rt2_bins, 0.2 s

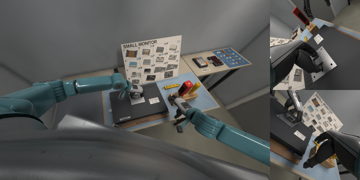R 358 -145 133, 16 7 -98, 89 42 17, 90, tips 15 -6 125, 21 99 125, 4 100 125. L 405 90 72, 1 0 -100, -50 86 0, 46, tips 15 -16 125, 21 -77 126, 4 -78 126. Base. Head 16 58. Camera 100 19 663, 51 14 -85, 27 -96 0

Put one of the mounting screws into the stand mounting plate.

0 128 128 128 128 128 128 14 128 128 128 128 128 128 128 128 128 129 128 136 128 128 128 132 128 128 128 128 128 128 128 128 128 128 128 128 128 128
